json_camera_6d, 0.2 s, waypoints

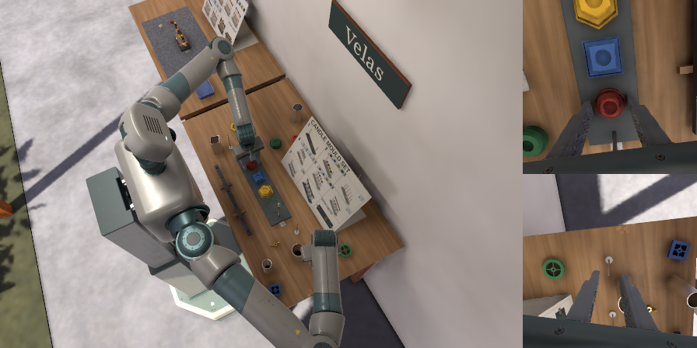R 206 321 1318, 6 44 89, -98 19 -4, 34. L -48 -49 1652, 6 45 89, -89 42 -15, 58. Base. Camera 2335, -6 -45 -89
{"right": {"position": [0.206, 0.321, 1.318], "rotation": [0.190, 0.875, -0.446, -0.980, 0.195, -0.036], "gripper": 0.034}, "left": {"position": [-0.048, -0.049, 1.652], "rotation": [0.445, 0.789, -0.424, -0.894, 0.422, -0.153], "gripper": 0.058}, "base": [0.000, 0.000, 0.000]}

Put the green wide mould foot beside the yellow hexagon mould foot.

{"right": {"position": [0.206, 0.321, 1.318], "rotation": [0.190, 0.875, -0.446, -0.980, 0.195, -0.036], "gripper": 0.034}, "left": {"position": [-0.039, -0.059, 1.635], "rotation": [0.445, 0.789, -0.424, -0.894, 0.422, -0.152], "gripper": 0.058}, "base": [0.000, 0.000, 0.000]}
